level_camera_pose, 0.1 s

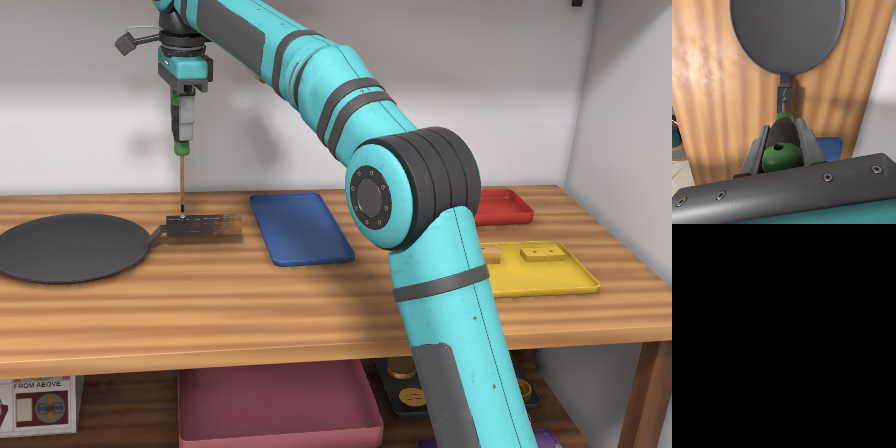R -220 427 1266, -2 100 -1, -44 -1 90, 32. Camera 636, 2 42 91, 100 -6 0
R445607566498600499456499590032

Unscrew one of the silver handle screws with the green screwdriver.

R445609566498600500495500600022
